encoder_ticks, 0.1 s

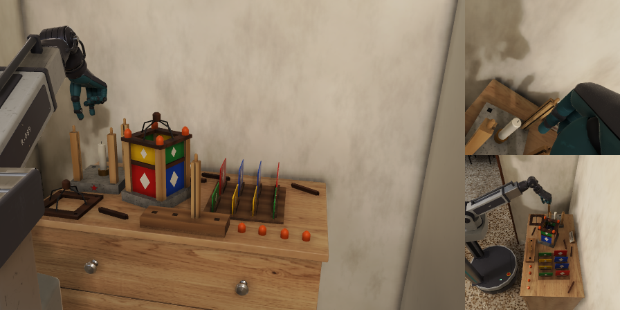R joints 1 111 90 -11 -76 20, 693 -25 1196, 1 3 -100, 93 -35 0, 17, tips 15 23 122, 15 73 123, 6 36 87, -9 31 78, -18 32 70. Torso joints 693. Base. Camera -509 -372 1492, 94 -5 -33, -4 -100 3
2055,3309,90,1921,1187,2276,17,15,23,122,15,73,123,6,36,87,-9,31,78,-18,32,70,693,0,0,2048

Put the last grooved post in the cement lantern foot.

2074,3321,78,1867,1151,2352,17,16,22,122,15,73,123,6,36,87,-9,32,78,-18,33,70,693,0,0,2048
